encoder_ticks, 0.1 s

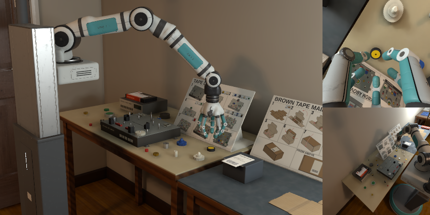R joints 43 70 65 0 45 -119, 543 -450 885, 0 0 -100, 25 97 0, 53, tips 0 -34 146, 33 -11 146, 20 28 146, -20 28 146, -33 -11 146. Torso joints 843. Base. Camera -732 -1683 1484, 60 76 -26, 78 -62 0
2538,2840,2792,2050,2556,697,53,0,-34,146,33,-11,146,20,28,146,-20,28,146,-33,-11,146,843,0,0,2048

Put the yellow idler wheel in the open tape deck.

2538,2870,2772,2051,2547,697,46,0,-33,146,31,-10,146,19,26,146,-19,26,146,-30,-10,146,843,0,0,2048
